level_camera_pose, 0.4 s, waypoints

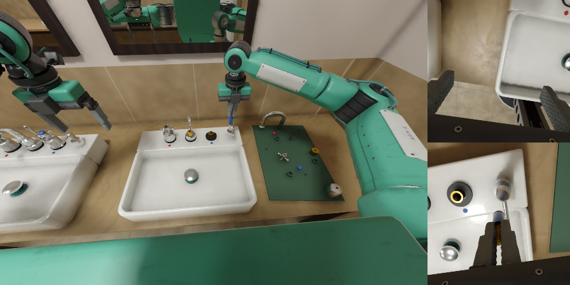R 73 373 461, 1 100 -1, 100 -1 8, 7. L -361 279 288, -1 100 0, 100 1 8, 110. Base. Camera 631, 0 77 64, 100 0 0
R518593365501600499600499508007 L410570322499600500600501508110 B500500500

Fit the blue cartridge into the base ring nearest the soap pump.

R498603368500600500600500508000 L410570322500600500600500508110
